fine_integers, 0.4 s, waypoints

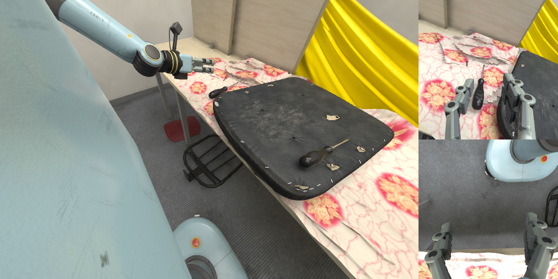R 217 -242 795, 0 0 -100, 0 100 0, 104. L 413 535 910, 93 15 -35, 24 -94 24, 48. Camera 113 63 1156, 35 52 -78, 83 -55 0
21657,-24176,79470,6,31380,-12,10396,41266,53452,91033,24765,5312,17555,4785

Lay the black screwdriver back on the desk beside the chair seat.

21734,-24199,79441,7,31386,1,10400,41391,53404,90918,24761,5270,17557,4787
